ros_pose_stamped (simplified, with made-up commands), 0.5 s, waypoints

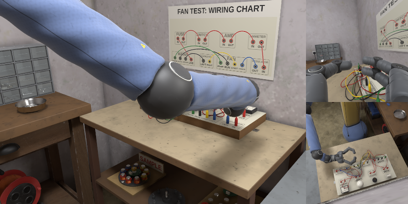R 873 -338 199, 32 94 13, 94 -30 -16, 24, tips 0 -24 158, 15 22 160, -15 23 160. Base. Camera -93 -909 496, 75 58 -32, 60 -80 -4
pose: {position: {x: 0.8728, y: -0.3378, z: 0.1986}, orientation: {x: -0.564, y: -0.340, z: -0.575, w: 0.486}}
gripper: {position: 0.0235}
thumb: {thumb_x: 0.0000, thumb_y: -0.0237, thumb_z: 0.1583}
index: {index_x: 0.0152, index_y: 0.0220, index_z: 0.1600}
middle: {middle_x: -0.0152, middle_y: 0.0225, middle_z: 0.1600}
base: {forward: 0.0000, left: 0.0000, turn_left: 0.000}

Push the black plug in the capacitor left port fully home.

pose: {position: {x: 0.9205, y: -0.3082, z: 0.1922}, orientation: {x: -0.584, y: -0.544, z: -0.437, w: 0.415}}
thumb: {thumb_x: 0.0000, thumb_y: -0.0231, thumb_z: 0.1575}
index: {index_x: 0.0152, index_y: 0.0222, index_z: 0.1600}
middle: {middle_x: -0.0152, middle_y: 0.0222, middle_z: 0.1601}
